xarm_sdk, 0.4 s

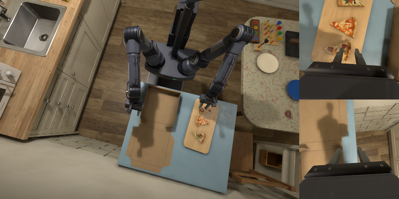R 578 -185 982, 48 1 -88, 0 -100 0, 53. L 404 306 911, 47 3 -88, 6 -100 0, 36. Base. Camera 647 -54 1969, -19 -5 -98, -24 97 0
right.set_servo_cartesian([578.0, -185.1, 982.1, -179.7, -28.4, 0.1])
right.set_gripper_position(410)
left.set_servo_cartesian([403.9, 306.5, 911.2, 179.9, -28.1, 3.5])
left.set_gripper_position(280)
base.move(0.0, 0.0, 0.0)

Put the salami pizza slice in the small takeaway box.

right.set_servo_cartesian([578.1, -185.0, 982.1, -179.8, -28.3, 0.0])
left.set_servo_cartesian([403.7, 307.4, 901.7, 179.9, -28.1, 3.0])
